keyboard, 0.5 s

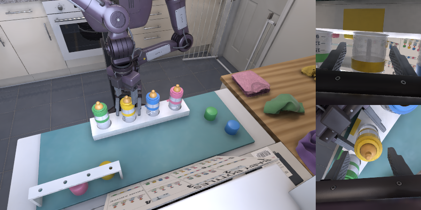R -101 500 501, 1 100 0, 82 -1 -57, 66. L -101 594 502, 5 39 -92, 100 0 5, 76. Base. Camera 670, 2 73 68, 100 -3 0

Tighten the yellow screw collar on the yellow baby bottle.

R> f28 q41 j1
